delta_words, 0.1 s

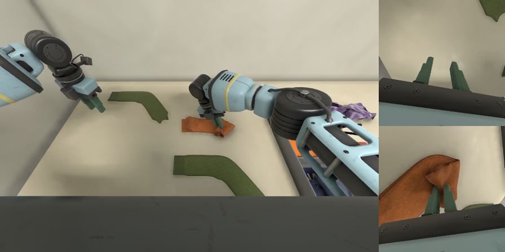R 137 512 377, 45 86 -23, 78 -51 -37, 10. L -344 372 357, 1 100 1, 94 -1 -33, 36. Base. Head 0 54. Camera 1346, 0 81 59, 100 0 0

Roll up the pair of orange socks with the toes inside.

R left 4 up 2 away 2 tipaway 0 open 14 B500500500
